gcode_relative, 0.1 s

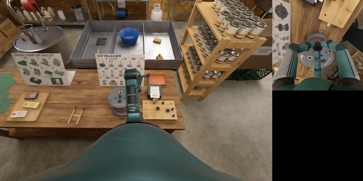R 537 21 232, 0 -1 -100, -98 17 0, 22, tips 0 -18 152, 17 10 152, -18 10 152. Base. Head 1 57. Camera 100 2 900, 54 1 -84, 3 -100 0

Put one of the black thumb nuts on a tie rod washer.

G91 G1 X7.7 Y17.6 Z6.4 A-0.2 B-0.2 C1.3 S7.3
